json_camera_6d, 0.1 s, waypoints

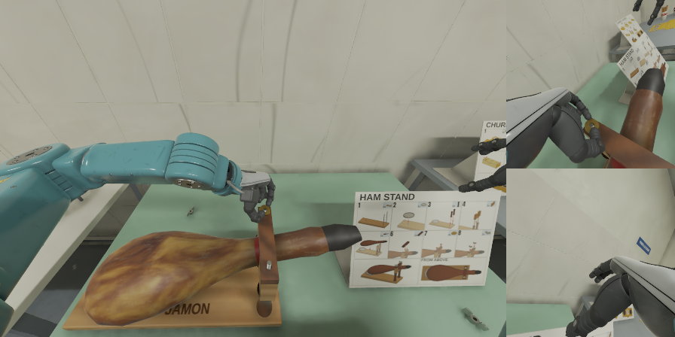R 487 -1 380, 4 23 97, 54 -82 17, 90, tips 15 -6 124, 21 99 125, 4 99 125. L 29 102 409, 28 85 45, -49 53 -70, 10, tips 18 -29 107, 18 -64 107, 6 -45 64. Base. Head 14 37. Camera 614, 0 -80 -60
{"right": {"position": [0.487, -0.001, 0.380], "rotation": [-0.841, -0.518, 0.158, 0.540, -0.825, 0.168], "gripper": 0.090, "thumb": [0.015, -0.006, 0.124], "index": [0.021, 0.099, 0.125], "middle": [0.004, 0.099, 0.125]}, "left": {"position": [0.029, 0.102, 0.409], "rotation": [0.828, 0.028, -0.560, -0.489, 0.526, -0.696], "gripper": 0.010, "thumb": [0.018, -0.029, 0.107], "index": [0.018, -0.064, 0.107], "middle": [0.006, -0.045, 0.064]}, "base": [0.000, 0.000, 0.000], "head": [0.244, 0.650]}

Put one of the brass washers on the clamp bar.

{"right": {"position": [0.487, -0.002, 0.380], "rotation": [-0.847, -0.508, 0.155, 0.529, -0.832, 0.169], "gripper": 0.091, "thumb": [0.015, -0.006, 0.124], "index": [0.022, 0.099, 0.125], "middle": [0.004, 0.099, 0.125]}, "left": {"position": [0.030, 0.106, 0.412], "rotation": [0.829, 0.036, -0.558, -0.490, 0.528, -0.694], "gripper": 0.000, "thumb": [0.018, -0.031, 0.106], "index": [0.018, -0.059, 0.107], "middle": [0.006, -0.044, 0.064]}, "base": [0.000, 0.000, 0.000], "head": [0.241, 0.650]}
